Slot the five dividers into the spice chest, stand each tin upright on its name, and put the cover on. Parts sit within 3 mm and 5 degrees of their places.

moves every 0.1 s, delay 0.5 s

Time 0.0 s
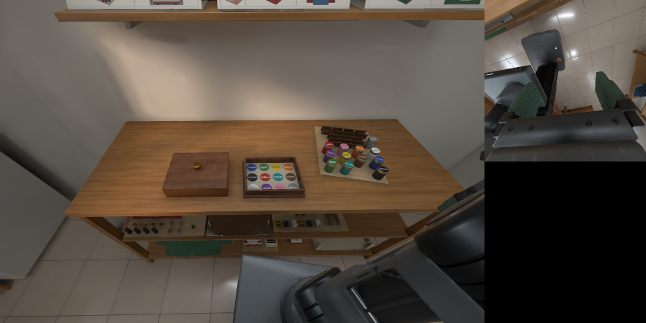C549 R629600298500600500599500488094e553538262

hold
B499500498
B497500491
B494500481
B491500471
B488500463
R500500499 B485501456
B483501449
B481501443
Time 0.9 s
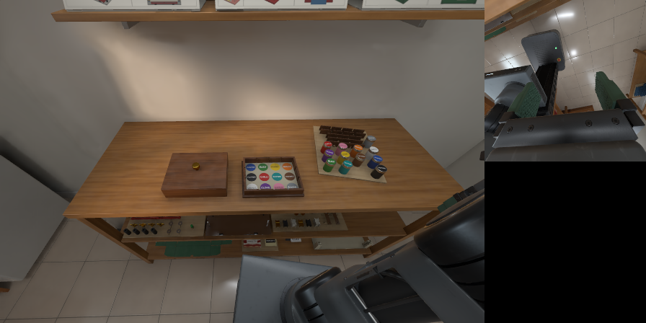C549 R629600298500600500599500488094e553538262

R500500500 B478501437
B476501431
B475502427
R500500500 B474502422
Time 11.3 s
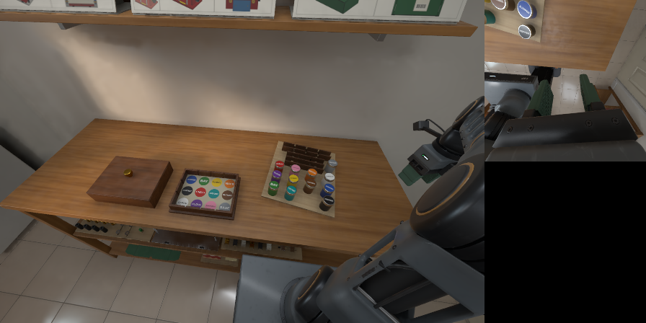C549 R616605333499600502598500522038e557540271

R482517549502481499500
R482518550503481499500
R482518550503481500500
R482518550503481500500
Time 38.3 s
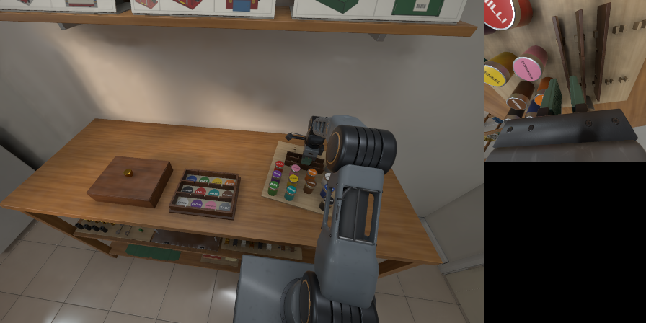C549 R571657390500600500533499594018e556566317

R500511500
R500505500
hold
hold
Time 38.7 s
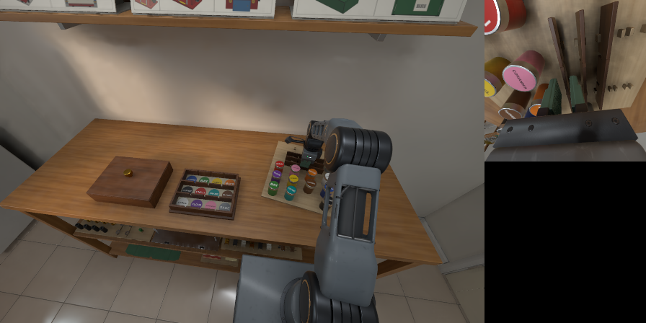C549 R571664391499600501533499594018e557569319

R500500500500499500482
hold
hold
hold
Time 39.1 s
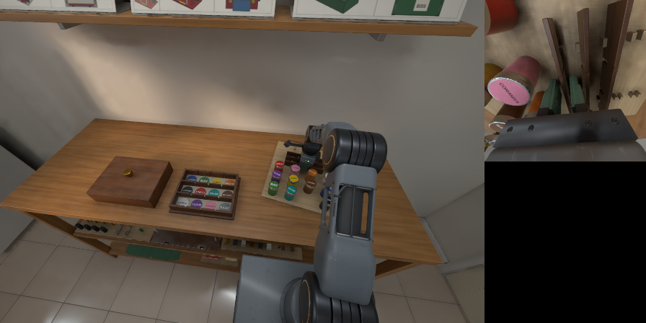C549 R571668391499600501533499594018e557571320

hold
hold
hold
hold
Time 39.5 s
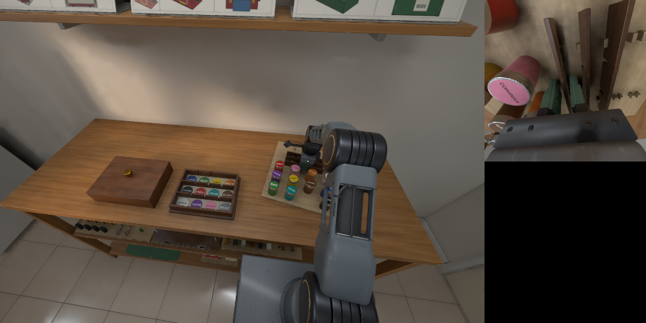C549 R571668391499600501532499595012e557571320

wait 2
R501493500
R500486500
R500477499
R497472499
R484468495500499500500
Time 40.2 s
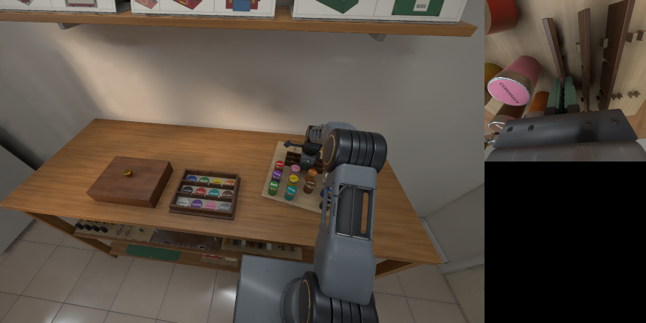C549 R571668391499600501532499595004e557571320

R469469492500496500500
R460477490500490499500
R458486489500485500500
R459492489499483500500
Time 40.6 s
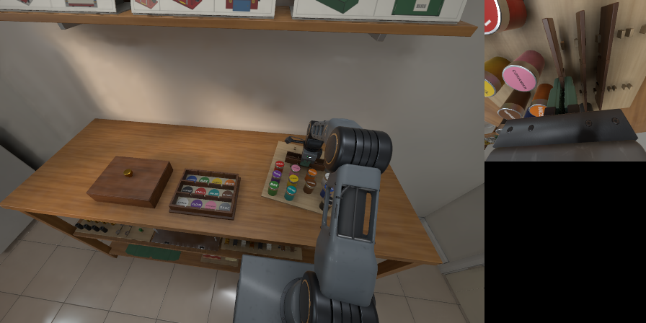C549 R571659391500600501532499595004e556566317

R461495490499482500500
R461498490500482500500
R462499490500482500500
R462499490500482500500
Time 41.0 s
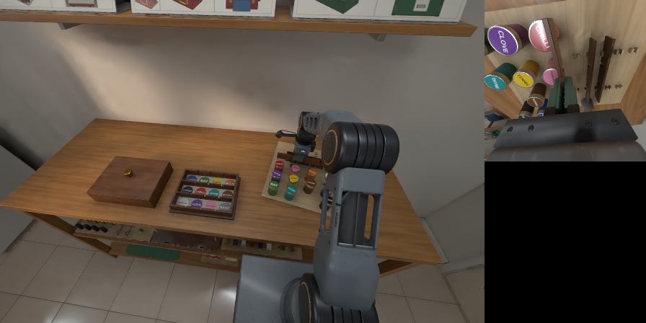C549 R555649387500600502518498598004e549558310

R462499491499482500500
R462500490499481500500
R463500490500481501500
R462500490500482501500
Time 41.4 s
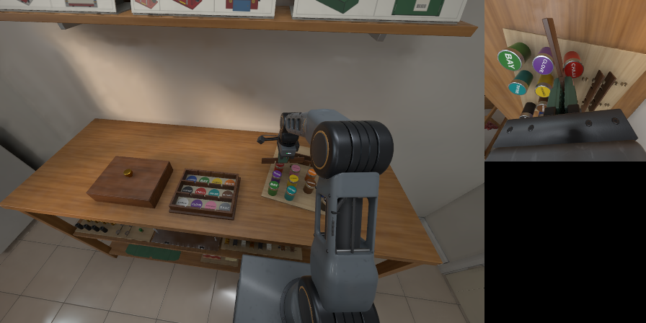C549 R538647382500600501491499600004e541555307

R462500490500482500500
R462500490500482500500
R463499490499482500500
R463499490499482500500
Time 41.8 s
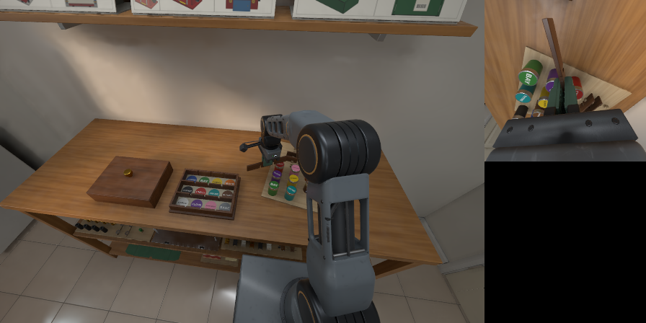C549 R521647378500600501463499593004e535554304

R462500491500482500500
R462500491500482501500
R462500490500482501500
R462499490500482500500
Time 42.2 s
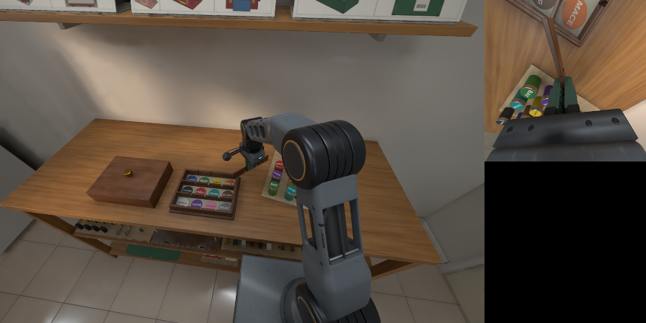C549 R504647373500600500439500579004e528554303

R462500490499482500500
R462500490499482500500
R462500491500482501500
R461500490500482501500
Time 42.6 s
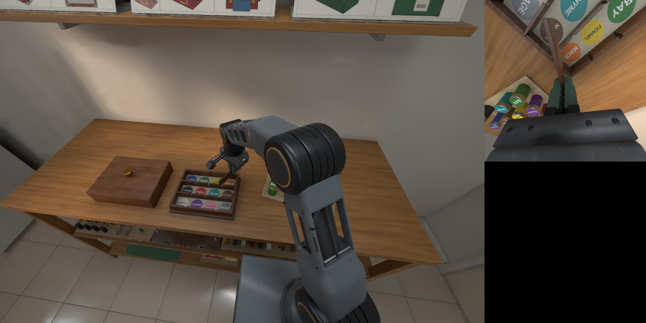C549 R487647369500600500419500559004e521556302

R460502490500483500500
R457507489500486500500
R457513489500491501500
R470518492500496501500
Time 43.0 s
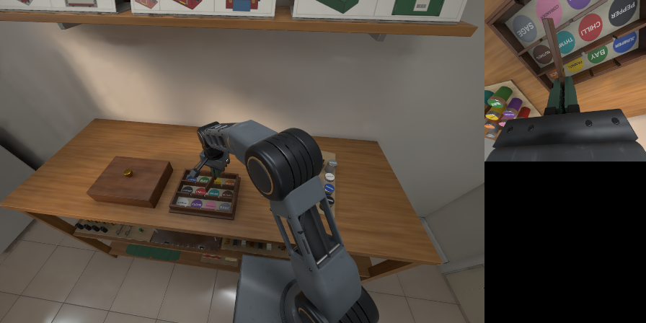C549 R470647364500600500406500534004e513559301

R485519496
R495512499
R499504500500500500500
R501500500
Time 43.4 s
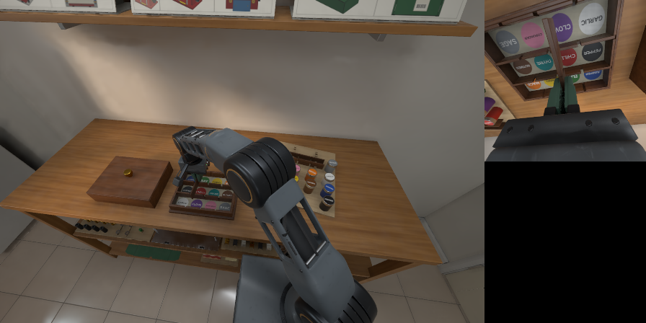C549 R451650359500600499401500513004e504566302

hold
hold
hold
hold
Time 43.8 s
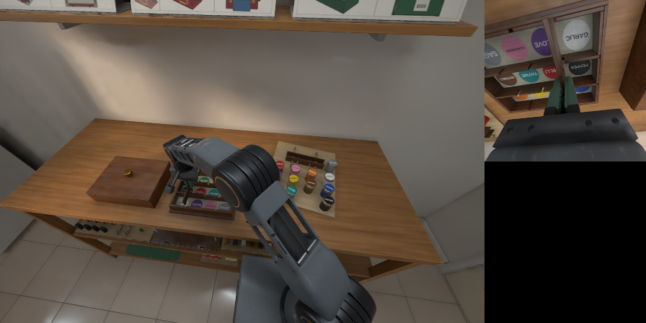C549 R447656358500600499401500512004e500569303

R500503501
R499506502
R499506501
R500505499
R501504499
R501502501
R500501502
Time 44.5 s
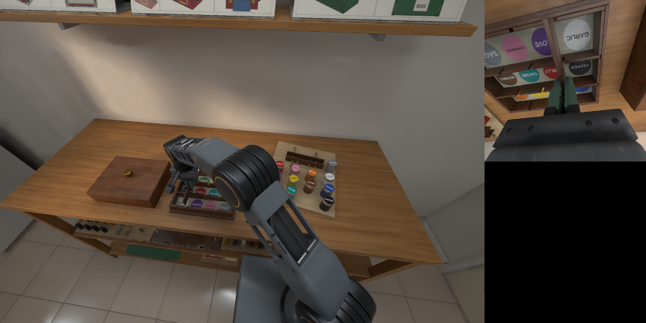C549 R447657359500600499401500513004e500570303

hold
R499502500
hold
R499502499
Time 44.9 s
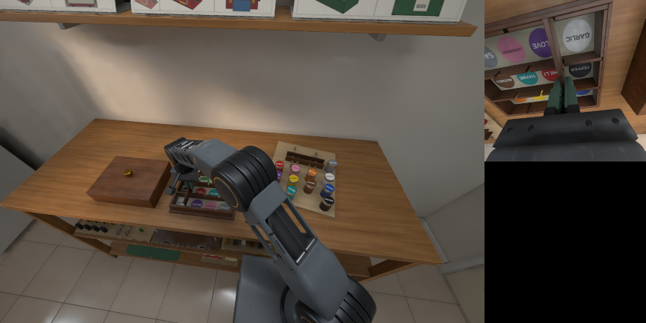C549 R447659359500600499401500513004e500571303

R500502498
R501502499
hold
R501503500
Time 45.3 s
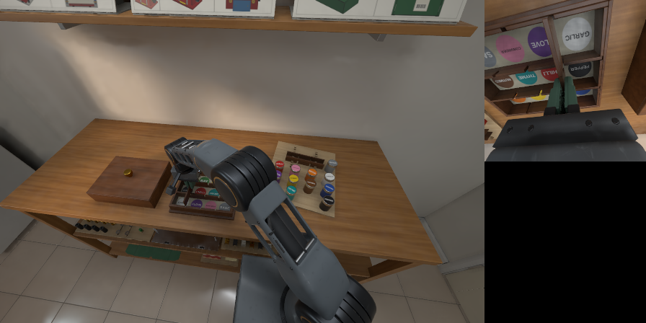C549 R447659359500600500401500513004e499571304

R500503500
hold
hold
hold
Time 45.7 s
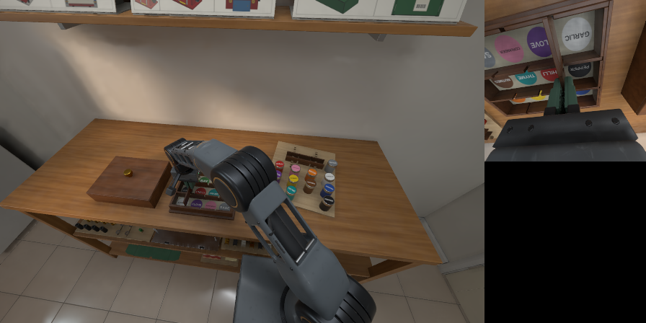C549 R447659359500600501401500513004e500571304

R500499499
R500495499
R500491500
R501490500
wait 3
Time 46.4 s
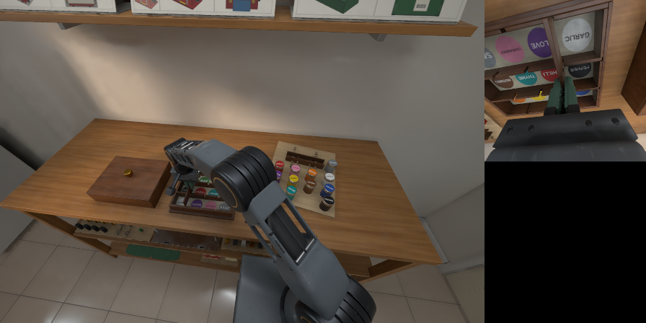C549 R447658359500600499401500513004e500570303

hold
R500499500
hold
hold
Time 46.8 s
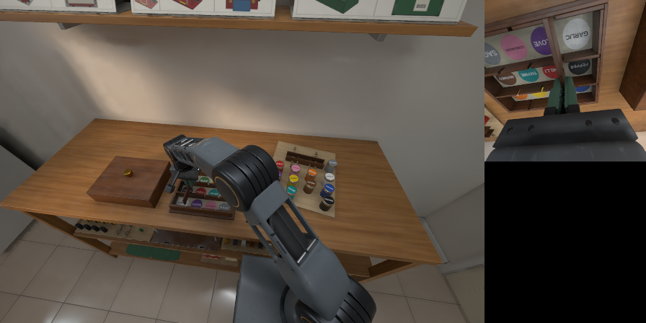C549 R447656359500600499401500513004e500570303

hold
R499503500500500501500
R499506499
R499507498
R500505498
R501504499
R501502501
R501501502
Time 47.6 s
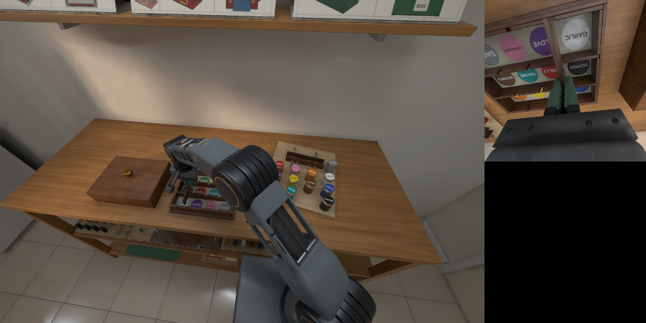C549 R447657359499600499401499513004e500570303

R500502502
R498501501
R498501499
R499500498
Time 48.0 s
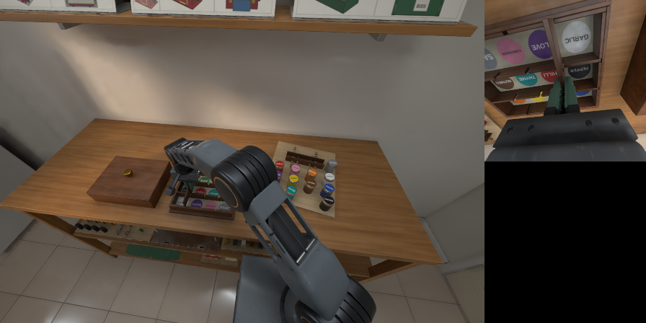C549 R447659358499600499401499513004e500570303

R500501498
R501501499
R501501500
hold
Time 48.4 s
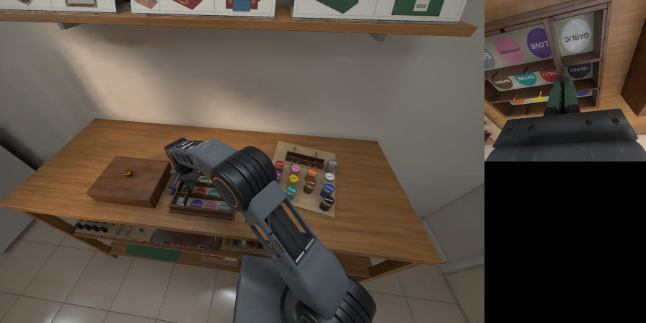C549 R446659358500600499401500512004e499571304

R500500500
hold
hold
R500503500
